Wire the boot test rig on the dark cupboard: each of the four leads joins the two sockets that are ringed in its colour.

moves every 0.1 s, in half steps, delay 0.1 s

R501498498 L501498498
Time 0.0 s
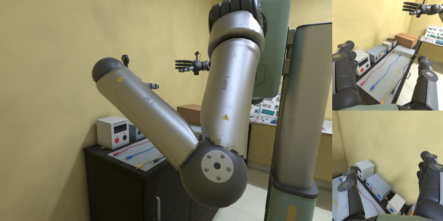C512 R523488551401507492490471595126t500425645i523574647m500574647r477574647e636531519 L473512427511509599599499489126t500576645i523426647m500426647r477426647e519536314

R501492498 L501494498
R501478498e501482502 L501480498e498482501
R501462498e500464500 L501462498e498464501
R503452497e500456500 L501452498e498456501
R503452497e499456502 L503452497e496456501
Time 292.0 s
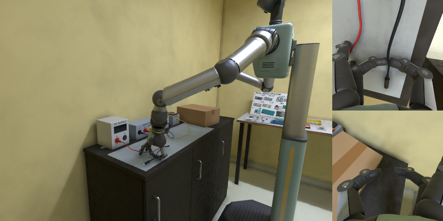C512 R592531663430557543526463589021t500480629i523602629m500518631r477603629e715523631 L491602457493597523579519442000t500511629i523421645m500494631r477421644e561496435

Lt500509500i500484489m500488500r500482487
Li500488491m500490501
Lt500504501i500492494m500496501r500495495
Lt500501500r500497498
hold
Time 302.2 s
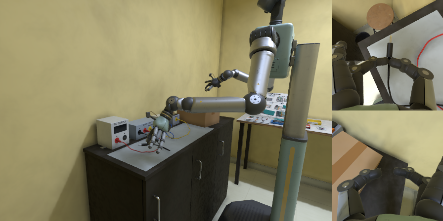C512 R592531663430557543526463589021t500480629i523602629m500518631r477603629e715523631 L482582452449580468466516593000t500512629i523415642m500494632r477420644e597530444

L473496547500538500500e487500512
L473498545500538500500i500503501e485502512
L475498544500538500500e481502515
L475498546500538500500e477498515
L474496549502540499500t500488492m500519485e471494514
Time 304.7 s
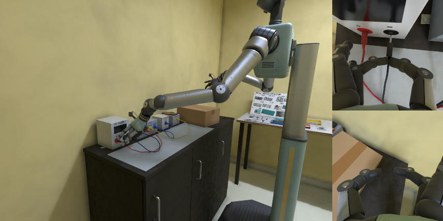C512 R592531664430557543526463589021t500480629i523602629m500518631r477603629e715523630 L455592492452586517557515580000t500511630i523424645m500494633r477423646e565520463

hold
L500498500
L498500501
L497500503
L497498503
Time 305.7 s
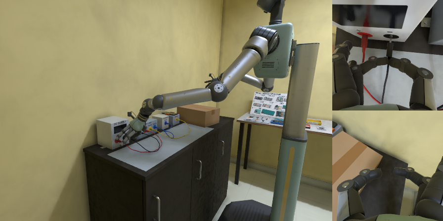C512 R592531663430557543526463589021t500480629i523602629m500518631r477603629e715523630 L453592493452586517557515580000t500511630i523424645m500494633r477423646e563519464

hold
L501496502
L497496503
L495496505
L495496505t500487491i500499500m500521484r500500499
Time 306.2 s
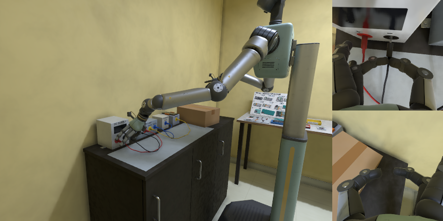C512 R592531663430557543526463589021t500480629i523602629m500518631r477603629e715523630 L452592493453586517557515580000t500511630i523424645m500494633r477423646e562518465

L493498506t500485490m500524481
L493498506t500483488i500499500m500526478
L493496506t500481486m500529474r500499500
L494494508t500480484m500531471
L492494508t500478482m500533467
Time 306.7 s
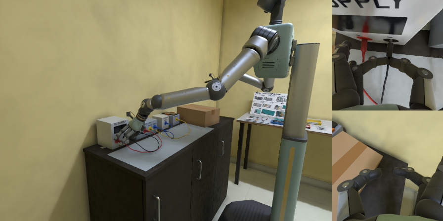C512 R592531663430557543526463589021t500480629i523602629m500518631r477603629e715523630 L451592494453586517557515580000t500511630i523422645m500494633r477422645e561517466

L490496509
L489496511
L489496511
hold
hold
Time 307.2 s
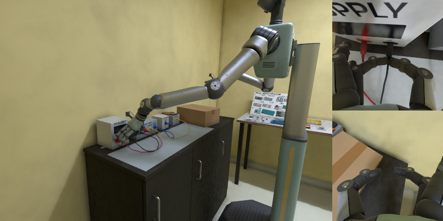C512 R592531663430557543526463589021t500480629i523602629m500518631r477603629e715523630 L450592495453587517557515580000t500511630i523422645m500494632r477422645e559516468

hold
hold
L495494505
L501496502
L502496501
L504496501
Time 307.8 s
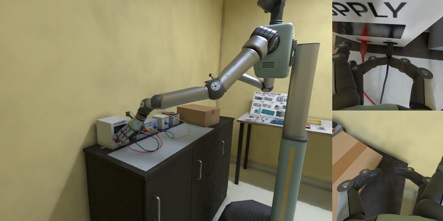C512 R592531663430557543526463589021t500480629i523602629m500518631r477603629e715523630 L450592495453586517557515580000t500511630i523422645m500494632r477422645e560517468

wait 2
Lt500483487m500528477
Lt500494496m500511493
Lt500501500m500501500
Lm500499500
Lt500501500
Lt500502500m500498500
Lt500504500m500496500
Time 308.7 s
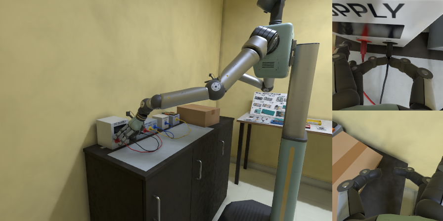C512 R592531663430557543526463589021t500480629i523602629m500518631r477603629e715523630 L450592495452586518557515580001t500511630i523422645m500493633r477422645e561517467

Lt500506500i500492496m500492499r500492496
Lt500508499i500486492m500490498r500485491
Lt500510500i500486492m500490498r500484491
Lt500510500i500487491m500490499r500485490
Lt500507500i500489492r500489492
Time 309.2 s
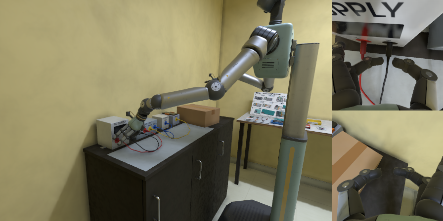C512 R592531663430557543526463589021t500480629i523602629m500518631r477603629e715523630 L450592495452586518557515580018t500519629i523411639m500483631r477409638e561517467

Lt500503500i500491494
Li500494496m500499500
Lt500499500r500497497
Lt500499500i500499499
L505494496
L517476487501502504500r500497497
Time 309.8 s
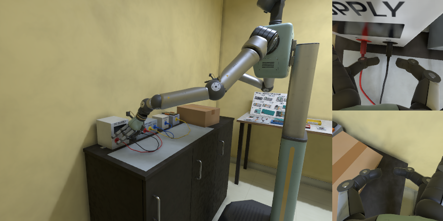C512 R592531663430557543526463589021t500480629i523602629m500518631r477603629e715523630 L450592495452586517557515580030t500525629i523398630m500477631r477399631e561517467

L529458478502502508500
L536454472507504519500e556526441
L537458469514506527500e573528432
L540460464517508533500
L541460462517512531500
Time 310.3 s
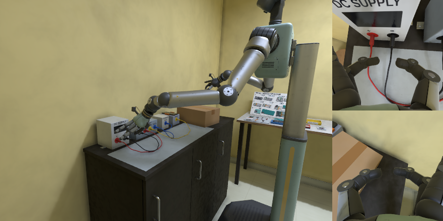C512 R592531663430557543526463589021t500480629i523602629m500518631r477603629e715523630 L457583489443579523557518580030t500525629i523398629m500477631r477400631e574523454

L548454454516514527500
L555448442512516520500
L559446436505516505500
L559444436498516494500
L555448442496512493500
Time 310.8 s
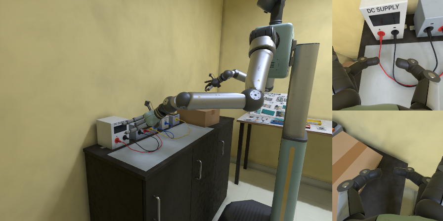C512 R592531663430557543526463589021t500480629i523602629m500518631r477603629e715523631 L470570475433563539563520575030t500525629i523397629m500477631r477400631e592524438

L544462455499508496500
L526478474
hold
hold
hold
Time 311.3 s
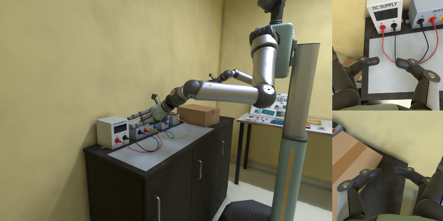C512 R592531663430557543526463589021t500480629i523602629m500518631r477603629e715523631 L479562465438566543568519570030t500525629i523397629m500477631r477400631e597520429

hold
hold
hold
hold
hold
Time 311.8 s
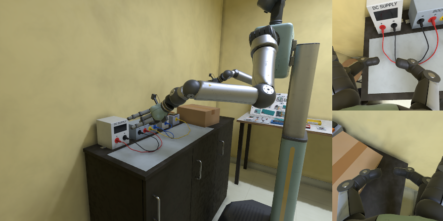C512 R592531663430557543526463589021t500480629i523602629m500518631r477603629e715523631 L479562465438566543568519570030t500525629i523397629m500477631r477400631e597520429

hold
hold
hold
hold
hold
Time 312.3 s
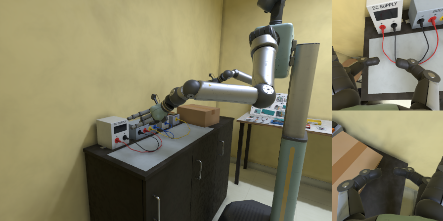C512 R592531663430557543526463589021t500480629i523602629m500518631r477603629e715523631 L479562465438566543568519570030t500525629i523397629m500477631r477400631e597520429

hold
hold
hold
hold
hold
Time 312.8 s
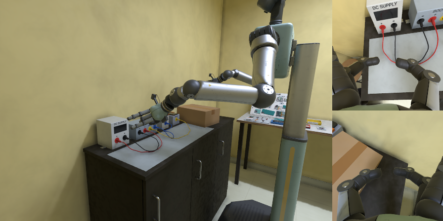C512 R592531663430557543526463589021t500480629i523602629m500518631r477603629e715523631 L479562465438566543568519570030t500525629i523397629m500477631r477400631e597520429

done
